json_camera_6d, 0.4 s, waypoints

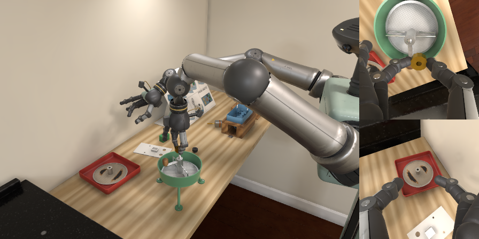R -191 -11 1160, -67 73 -14, -59 -41 69, 50, tips 0 -35 145, 23 102 129, 0 33 146, -23 103 129. L -4 99 984, 0 88 47, 41 43 -81, 20, tips 0 19 145, 23 -78 145, 0 -18 146, -23 -79 145. Camera 771, -1 -88 -47
{"right": {"position": [-0.191, -0.011, 1.160], "rotation": [-0.451, -0.544, -0.707, -0.595, -0.408, 0.693], "gripper": 0.050, "thumb": [0.000, -0.035, 0.145], "index": [0.023, 0.102, 0.129], "middle": [0.000, 0.033, 0.146], "ring": [-0.023, 0.103, 0.129]}, "left": {"position": [-0.004, 0.099, 0.984], "rotation": [0.912, -0.189, 0.364, 0.410, 0.426, -0.806], "gripper": 0.020, "thumb": [0.000, 0.019, 0.145], "index": [0.023, -0.078, 0.145], "middle": [0.000, -0.018, 0.146], "ring": [-0.023, -0.079, 0.145]}}

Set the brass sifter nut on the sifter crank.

{"right": {"position": [-0.191, -0.011, 1.160], "rotation": [-0.451, -0.544, -0.707, -0.595, -0.408, 0.693], "gripper": 0.050, "thumb": [0.000, -0.035, 0.145], "index": [0.023, 0.101, 0.130], "middle": [0.000, 0.032, 0.146], "ring": [-0.023, 0.102, 0.129]}, "left": {"position": [0.000, 0.095, 1.009], "rotation": [0.571, -0.384, 0.726, 0.821, 0.265, -0.506], "gripper": 0.005, "thumb": [0.000, -0.001, 0.136], "index": [0.023, -0.078, 0.145], "middle": [0.000, 0.012, 0.131], "ring": [-0.023, -0.078, 0.145]}}
